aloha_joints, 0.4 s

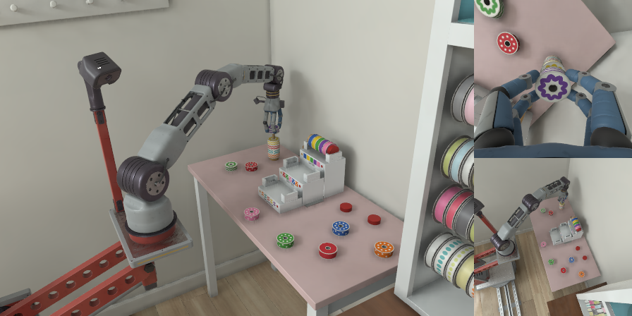R joints -25 55 48 1 77 -15, 974 316 157, -1 2 -100, 77 64 1, 39, tips 18 -28 146, 18 27 146, -18 28 146, -18 -28 146. Torso joints 366. Base. Camera 84 -1174 856, 38 81 -44, 89 -45 -6
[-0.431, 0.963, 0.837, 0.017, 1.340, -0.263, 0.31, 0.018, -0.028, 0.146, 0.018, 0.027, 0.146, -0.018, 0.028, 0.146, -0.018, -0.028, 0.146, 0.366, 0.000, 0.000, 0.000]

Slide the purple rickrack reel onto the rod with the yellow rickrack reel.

[-0.431, 0.976, 0.875, 0.017, 1.289, -0.264, 0.19, 0.018, -0.016, 0.142, 0.018, 0.011, 0.141, -0.018, 0.010, 0.141, -0.018, -0.010, 0.140, 0.366, 0.000, 0.000, 0.000]
